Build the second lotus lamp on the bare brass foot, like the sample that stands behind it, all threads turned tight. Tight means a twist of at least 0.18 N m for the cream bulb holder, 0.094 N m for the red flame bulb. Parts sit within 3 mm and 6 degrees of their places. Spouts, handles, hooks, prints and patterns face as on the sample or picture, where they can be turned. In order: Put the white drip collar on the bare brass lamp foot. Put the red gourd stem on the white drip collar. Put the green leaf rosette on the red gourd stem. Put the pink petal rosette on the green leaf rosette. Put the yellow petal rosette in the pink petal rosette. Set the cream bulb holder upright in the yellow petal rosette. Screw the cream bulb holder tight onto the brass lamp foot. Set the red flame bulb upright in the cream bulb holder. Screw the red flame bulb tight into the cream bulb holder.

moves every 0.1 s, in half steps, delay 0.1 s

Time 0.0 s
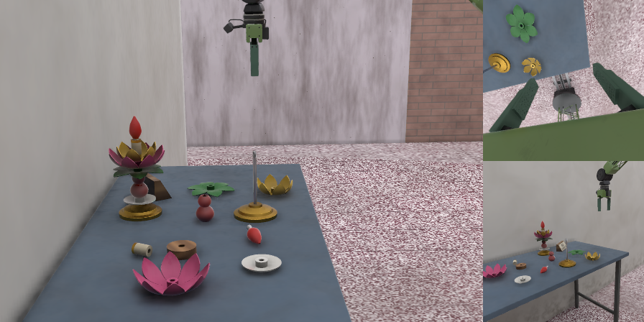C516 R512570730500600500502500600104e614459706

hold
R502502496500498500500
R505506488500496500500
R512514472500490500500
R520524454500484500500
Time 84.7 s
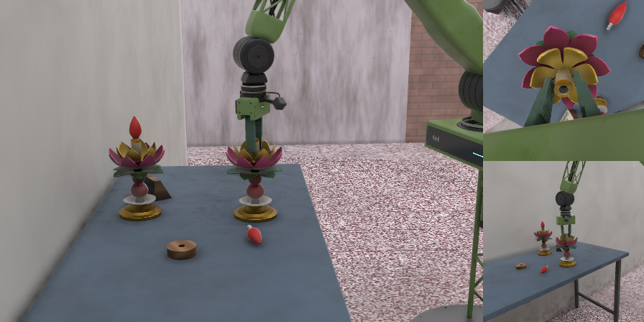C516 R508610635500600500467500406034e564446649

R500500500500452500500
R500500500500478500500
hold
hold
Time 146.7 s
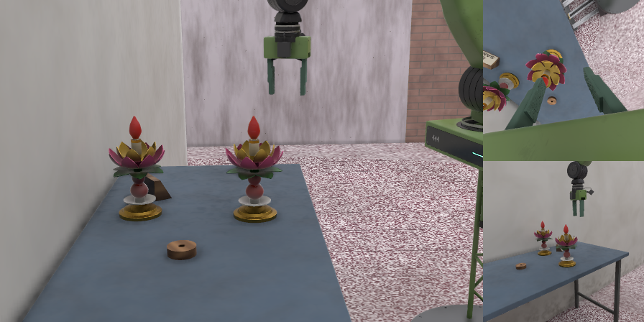C516 R530574641500600500596500471070e601421657

hold
hold
hold
hold
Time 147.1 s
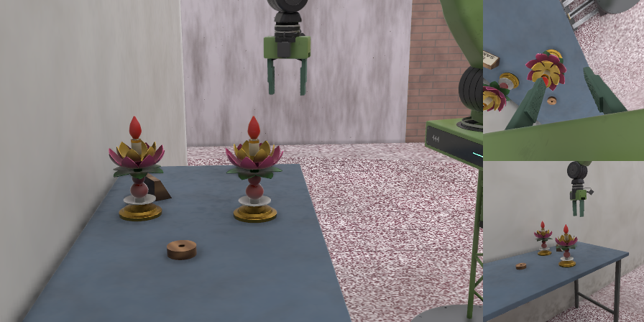C516 R530574641500600500596500471070e601421657

done
